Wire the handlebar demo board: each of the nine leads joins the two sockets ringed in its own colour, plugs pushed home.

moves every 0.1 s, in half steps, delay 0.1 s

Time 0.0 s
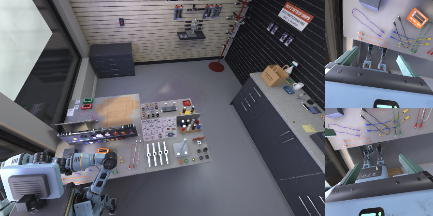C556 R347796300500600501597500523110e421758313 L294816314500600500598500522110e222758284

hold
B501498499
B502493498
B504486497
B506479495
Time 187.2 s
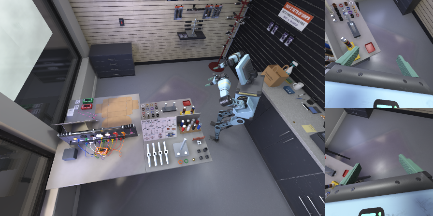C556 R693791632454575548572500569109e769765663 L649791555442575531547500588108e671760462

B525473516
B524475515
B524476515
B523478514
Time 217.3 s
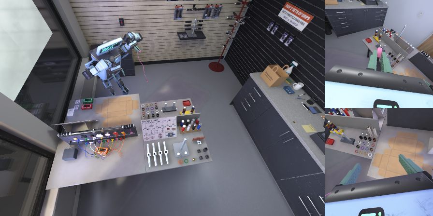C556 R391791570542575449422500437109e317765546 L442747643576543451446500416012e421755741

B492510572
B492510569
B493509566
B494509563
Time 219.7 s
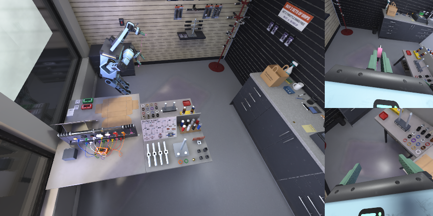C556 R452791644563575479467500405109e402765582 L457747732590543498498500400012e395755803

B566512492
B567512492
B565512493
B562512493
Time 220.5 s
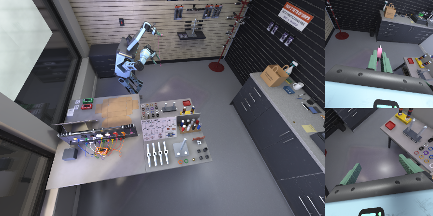C556 R503791646562575476463500407109e449765587 L512747735590544494494500400012e452755808

B524505497
B513502498
hold
B500500500
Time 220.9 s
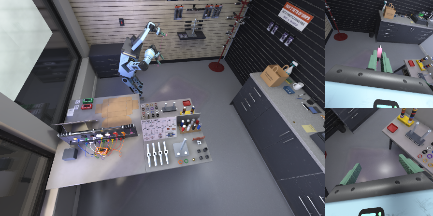C556 R512791647561575475463500407109e455765587 L522747735590544494493500400012e459755808

B501500500
B503501500
B505501500
B506501499
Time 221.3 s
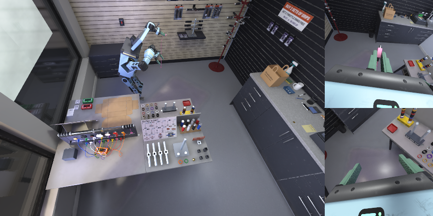C556 R512791647562575475463500407109e456765587 L522747735590543494493500400012e460755809

B506501499
B507502499
B508502499
B508501499
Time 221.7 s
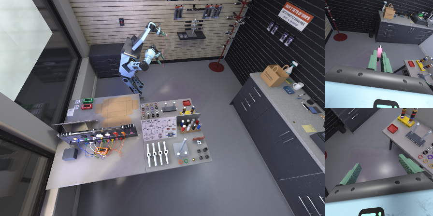C556 R514791647562575475462500407109e459765588 L524747735590543493493500400012e463755809

B509501499
B509502499
B510502499
B510502499
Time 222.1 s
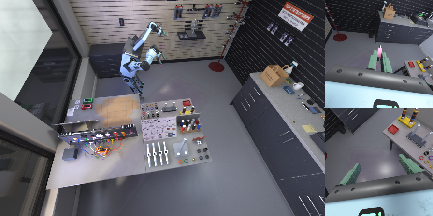C556 R518791646562575475462500407109e462765588 L528747735590543493492500400012e468755809

B510502499
B510502499
B511502499
B511502498
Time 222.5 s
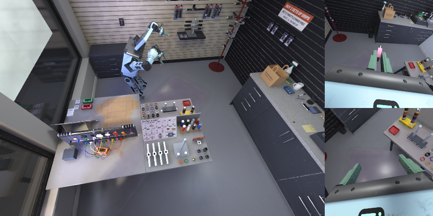C556 R523791647561575475462500408109e466765588 L533747735590543493492500400012e473755809

B511502498
B510502499
B510502499
B509502499
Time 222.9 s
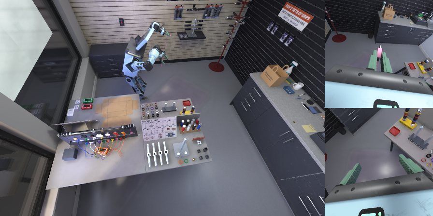C556 R527791647561575475461500408109e470765588 L538747735590543492492500400012e478755809

B509502499
B508501499
B508501499
B507501499
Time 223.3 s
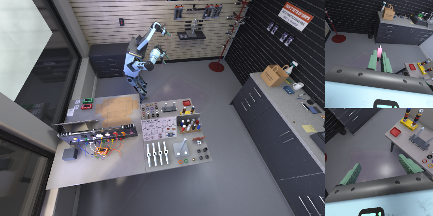C556 R531791647561575474461500408109e474765589 L542747735590543492491500400012e482755810

B506501499
B505501500
B504501500
B503501500
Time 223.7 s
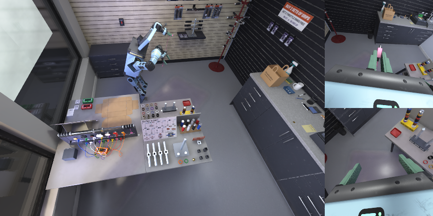C556 R533791647561575474461500408109e476765589 L544747735590543492491500400012e484755810

hold
hold
B501500500
hold
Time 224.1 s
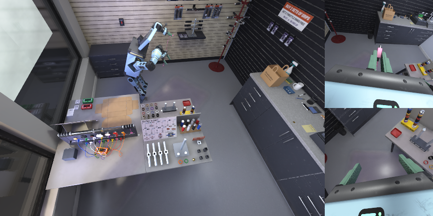C556 R534791647561575474461500408109e476765589 L545747735590543492491500400012e485755810

hold
B501500499
hold
B502501500
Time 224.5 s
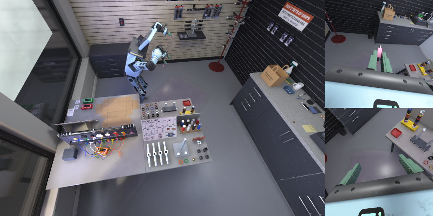C556 R534791647561575474461500408109e477765589 L545747735590543492491500400012e485755810

B502501500
B503501500
B503500500
B503500500
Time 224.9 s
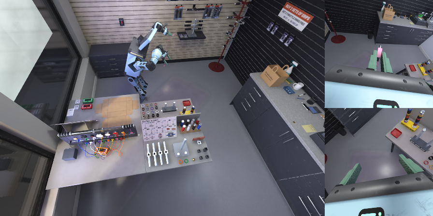C556 R535791647561575474461500408109e478765589 L546747735590543492491500400012e486755810

B503500499
B504501499
B504501499
B504501500
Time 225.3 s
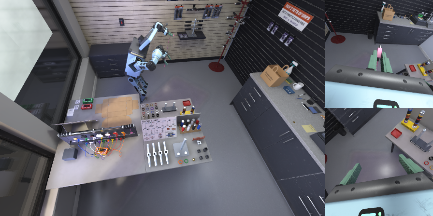C556 R537791647561575474461500408109e479765589 L548747735590543492491500400012e488755810

B505501500
B505501500
B505501499
B505501499
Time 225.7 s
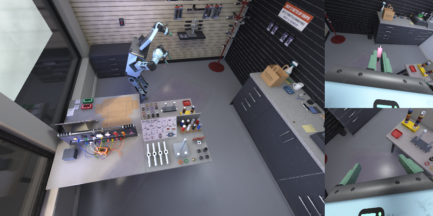C556 R539791647561575474460500408109e481765589 L550747735590543492491500400012e490755810

B505501499
B505501499
B505501500
B505501500
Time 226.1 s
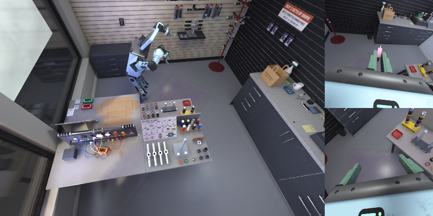C556 R541791647561575474460500408109e483765589 L553747735590543491491500400012e493755810

B505501499
B506501499
B506501499
B505501500
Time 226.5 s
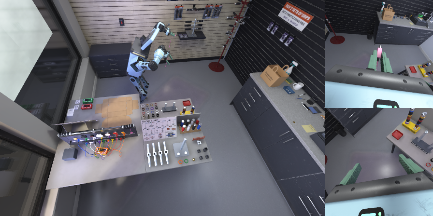C556 R543791647561575474460500408109e485765589 L555747735590543491490500400012e495755810

B505501500
B505501499
B505501499
B505501499
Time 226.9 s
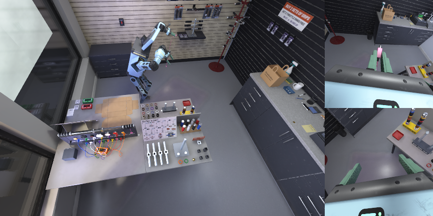C556 R545791647561575474460500408109e487765589 L557747735590543491490500400012e498755810

B505501500
B505501500
B505501499
B504501499
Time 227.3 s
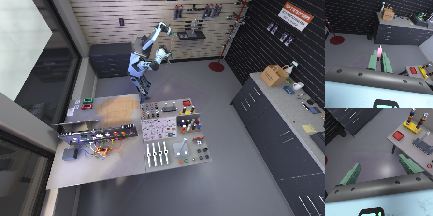C556 R547791647561575474460500408109e489765590 L559747735590543491490500400012e500755810

B504501499
B504500500
B503500500
B503501500
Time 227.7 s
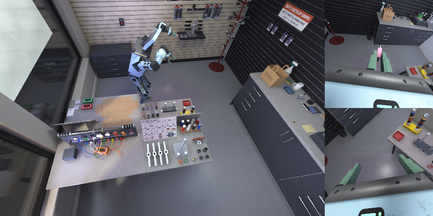C556 R549791647561575473460500408109e491765590 L561747735590543491490500401012e502755810

B503501499
B503500500
hold
B502500500
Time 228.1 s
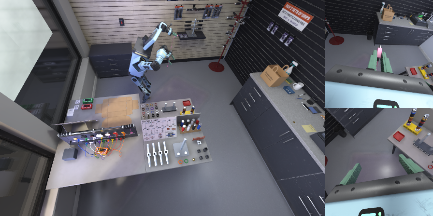C556 R550791647561575473460500409109e492765590 L562747735590543491490500401012e503755810

hold
hold
B501501500
hold
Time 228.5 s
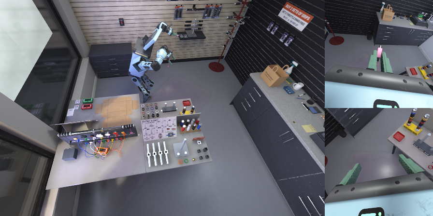C556 R551791647561575473460500409109e492765590 L563747735590543491490500401012e504755810

B504501499
B513502498
B526505497
B539507496
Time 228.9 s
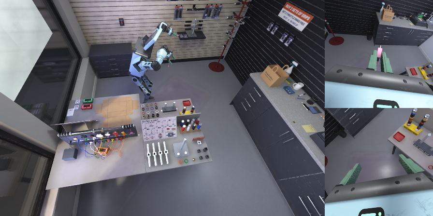C556 R553791647561574473459501409109e497765590 L565746735590543490489500401012e509755811

B550509494
B557511493
B561512493
B562511493
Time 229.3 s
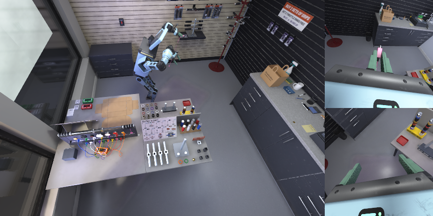C556 R575791647560575472458500409109e519765591 L589747734589543489488500401012e535755811

B560511493
B555510493
B548509494
B538507495
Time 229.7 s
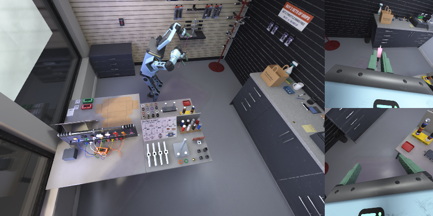C556 R602792645559575471456500410109e541765591 L619747733589544487485500401012e562755811

B525505497
B512502499
hold
B500500500
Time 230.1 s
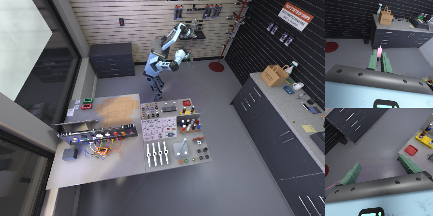C556 R609791645559575470455500411109e547765591 L626747732589544486485500401012e570755811

B501500499
B503501499
B505501500
B506501500
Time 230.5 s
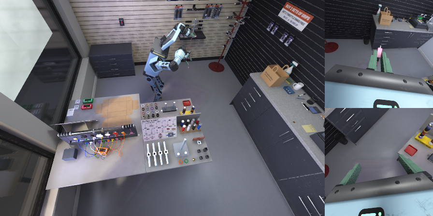C556 R609791645559575470455500411109e548765591 L626747732589543486485500401012e571755811

B507501499
B507501499
B508502499
B509502499
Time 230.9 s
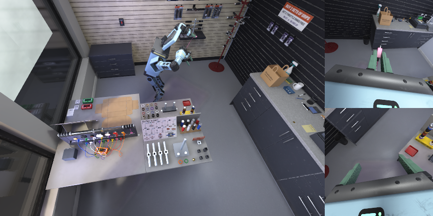C556 R612791645559575470455500411109e551765591 L628747732589543486485500401012e574755811

B509502499
B509502499
B510502499
B510502499
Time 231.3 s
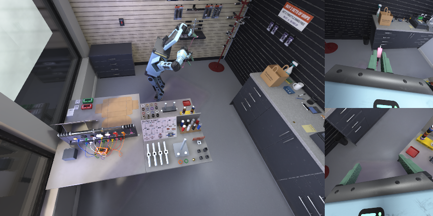C556 R616791645559575470454500411109e555765591 L633747732589543486484500401012e578755811

B510502499
B511502498
B511502498
B511502499
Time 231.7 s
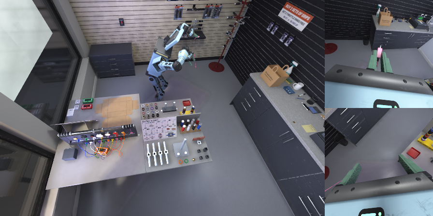C556 R620791644559575470454500411109e559765591 L637747732589543485484500401012e584755810

B510502499
B510502499
B510501499
B509501499
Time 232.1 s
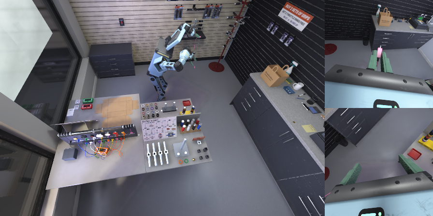C556 R624791644559575470454500411109e563765591 L642747731589543485483500401012e588755810

B509502499
B508502499
B507501499
B506501499
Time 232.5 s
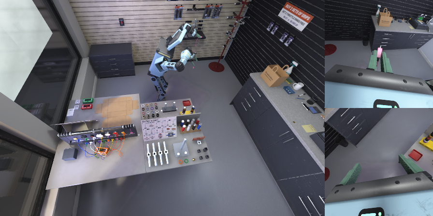C556 R628791644559575469454500411109e566765590 L646747731589543485483500401012e592755810

B506501499
B505501499
B504501500
B503501500
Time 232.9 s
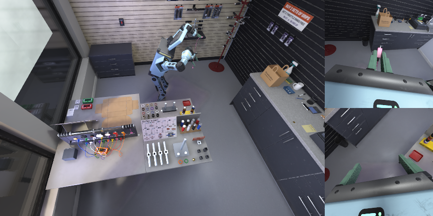C556 R630791644559575469453500412109e568765590 L649747731589543484483500401012e595755810

hold
hold
hold
B501500500
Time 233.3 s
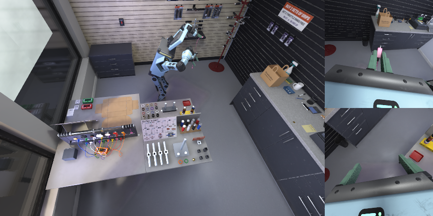C556 R631791644559575469453500412109e568765591 L649747731589543484483500401012e595755810

hold
B501500500
B502500500
hold
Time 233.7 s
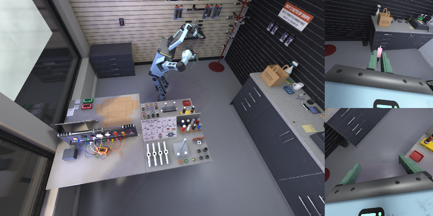C556 R631791644559575469453500412109e569765590 L649747731589543484483500401012e596755810

B502501499
B503501499
B503501500
B503500500
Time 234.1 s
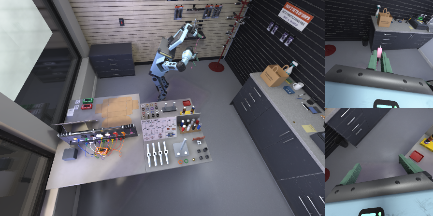C556 R632791644559575469453500412109e570765590 L650747730589543484483500402012e597755810

B504500500
B504501499
B504501499
B504501499
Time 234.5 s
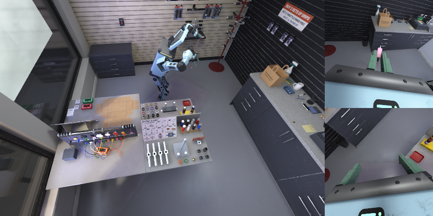C556 R634791643559575469453500412109e571765590 L652747730589543484483500402012e599755810

B504501500
B505501500
B505501500
B505501499
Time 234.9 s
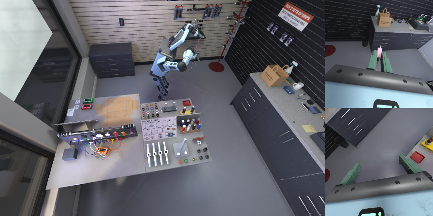C556 R635791643559575469453500412109e573765590 L654747730589543484483500402012e601755810

B505501499
B505501499
B505501500
B506501500
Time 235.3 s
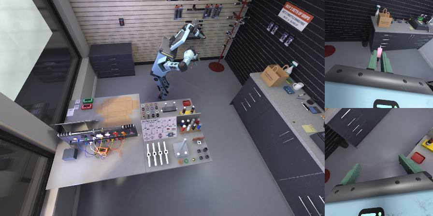C556 R637791643559575469453500412109e575765590 L656747730589543484482500402012e603755810

B506501499
B506501499
B505501499
B505501500
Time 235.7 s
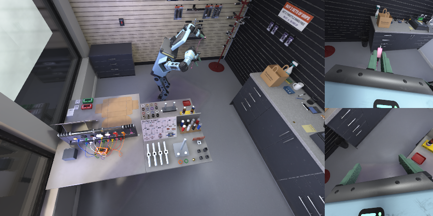C556 R640791643559575469453500412109e578765590 L659747730589543484482500402012e606755810

B505501499
B505501499
B505501499
B505501500
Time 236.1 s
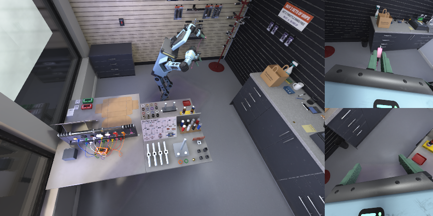C556 R642791643559575469452500412109e579765590 L661747729589543484482500402012e608755809

B505501500
B505501500
B504501499
B504501499
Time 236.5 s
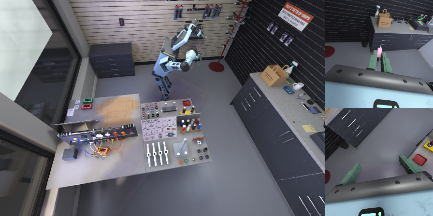C556 R644791643558575469452500412109e581765590 L663747729589543483482500402012e611755809

B504500499
B504500500
B503501500
B503501500
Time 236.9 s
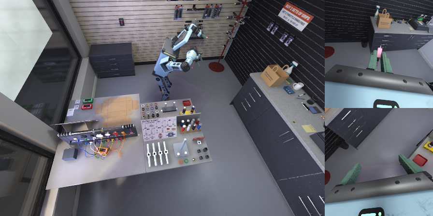C556 R646791642558575469452500412109e583765590 L665747729589543483482500402012e612755809

B503501500
hold
B502500499
hold
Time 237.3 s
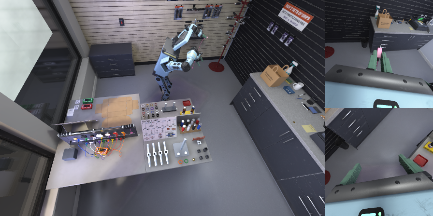C556 R647791643558575468452500412109e584765590 L666747729589543483482500402012e613755809

B502500500
hold
hold
hold
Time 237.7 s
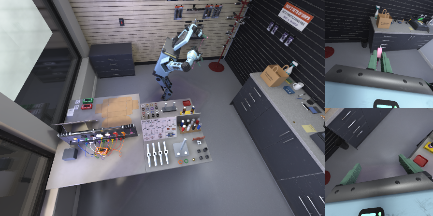C556 R647791642558575468452500412109e584765590 L667747729589543483482500402012e614755809

B505501499
B514503498
B524505497
B534506496
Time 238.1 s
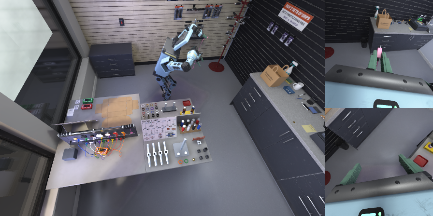C556 R651791642559575468452501412109e589765590 L671746728589543483481500402012e620755809

B544508495
B551510494
B557511493
B562511493
